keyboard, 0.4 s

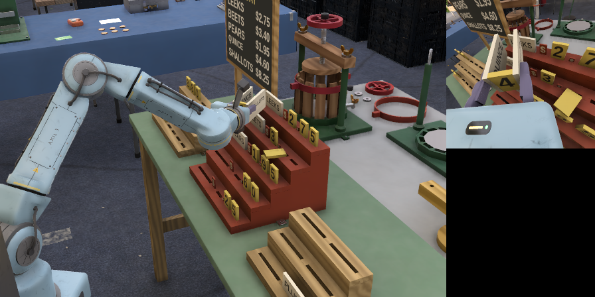R 57 627 1369, 51 11 86, 86 0 -51, 48. Base. Camera 893, -1 48 88, 100 3 0

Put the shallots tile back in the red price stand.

> a45 f9 w82 k1 e1 j1 x40
